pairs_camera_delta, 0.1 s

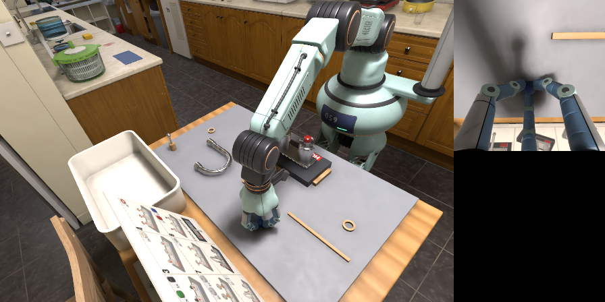R 88 189 659, 12 75 66, 15 64 -75, 15, tips 0 -16 146, 13 8 146, -14 7 146. Base. Camera 1472, -12 -74 -66

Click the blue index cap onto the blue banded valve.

position x=+0 y=+0 z=-1 grip=-15 thumb thumb_x=+0 thumb_y=+9 thumb_z=-4 index index_x=-11 index_y=-6 index_z=-6 middle middle_x=+13 middle_y=-6 middle_z=-6 | base forward=+0 left=+0 turn_left=+0.0
